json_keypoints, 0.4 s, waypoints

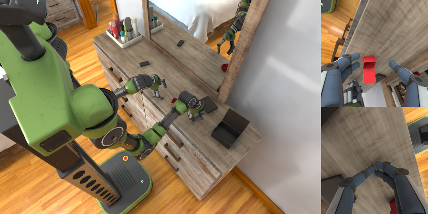R 582 -222 1000, 0 0 -100, -93 38 0, 0, tips 0 -9 145, 12 8 147, -12 7 146. L 531 26 1058, 37 -20 -91, 84 49 24, 65, tips 0 42 145, 12 -40 147, -12 -40 147. Camera 46 -589 2055, 33 45 -83, 78 -63 -2
{"right": {"points": [582.5, -222.3, 1120.1, 591.7, -226.2, 1000.1, 573.2, -218.6, 1000.1], "thumb": [0.0, -8.6, 145.0], "index": [11.5, 8.3, 146.9], "middle": [-11.5, 7.2, 146.1]}, "left": {"points": [486.3, 49.8, 1167.1, 566.6, 46.6, 1068.4, 495.1, 5.3, 1048.1], "thumb": [0.0, 41.7, 145.5], "index": [11.5, -40.5, 146.7], "middle": [-11.5, -40.5, 146.7]}}

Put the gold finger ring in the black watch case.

{"right": {"points": [604.7, -315.1, 1183.4, 611.2, -322.3, 1063.4, 598.2, -307.1, 1063.5], "thumb": [0.0, -1.2, 141.5], "index": [11.5, -0.2, 143.3], "middle": [-11.5, 2.6, 144.0]}, "left": {"points": [486.2, 49.9, 1167.1, 566.5, 46.8, 1068.3, 494.7, 5.4, 1048.1], "thumb": [0.0, 42.4, 145.4], "index": [11.5, -40.7, 146.7], "middle": [-11.5, -40.7, 146.8]}}
